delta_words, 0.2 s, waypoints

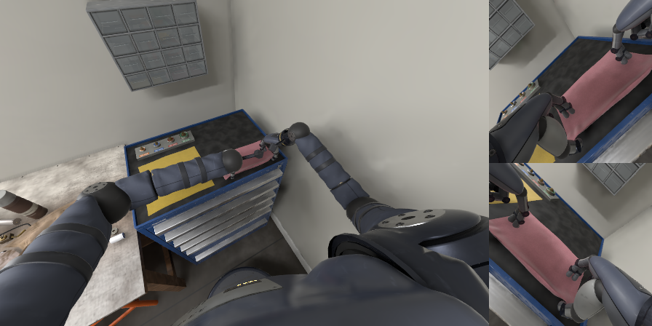R 112 584 511, 0 100 0, -60 0 80, 49, tips 15 15 124, 24 78 126, 6 79 125, -10 41 65, -22 39 60. L -62 584 417, 0 100 0, 33 0 -94, 48, tips 15 -15 124, 24 -78 126, 6 -78 125, -10 -40 66, -21 -39 60. Base. Head -20 52. Camera 1576, 0 79 62, 100 0 0

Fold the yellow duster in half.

R left 5 up 17 near 3 tipaway 0t500500500i500500500m500500500r500500501l500500500 L left 5 up 18 near 3 close 1t500500500i501500500m500500500r500500500l501500499 B500500500
